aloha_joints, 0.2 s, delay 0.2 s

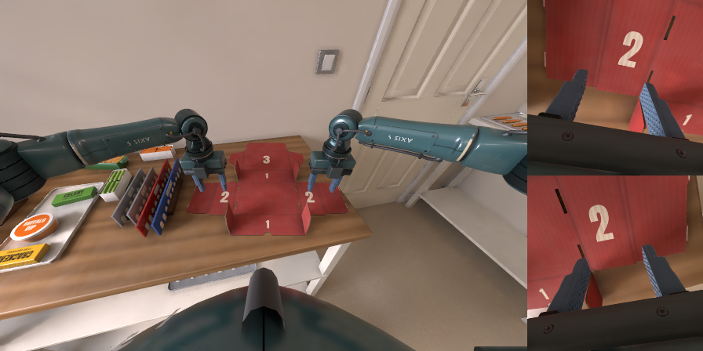R joints 92 40 -98 92 -86 81 -128, 497 -181 78, -1 6 -100, 0 -100 -6, 60. L joints 87 38 -92 92 -90 84 -126, 499 159 79, 0 -6 -100, 0 -100 6, 60. Torso joints 400. Base. Head 0 42. Camera 113 0 475, 74 0 -67, 0 -100 0
[1.526, 0.656, -1.598, 1.604, -1.579, 1.471, -2.194, 0.55, 1.606, 0.705, -1.712, 1.613, -1.509, 1.410, -2.242, 0.54, 0.400, 0.000, 0.000, 0.000, 0.000, 0.734]

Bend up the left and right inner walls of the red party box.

[1.443, 0.752, -1.603, 1.482, -1.593, 1.387, -2.415, 0.59, 1.517, 0.794, -1.719, 1.483, -1.526, 1.335, -2.461, 0.59, 0.400, 0.000, 0.000, 0.000, 0.000, 0.734]
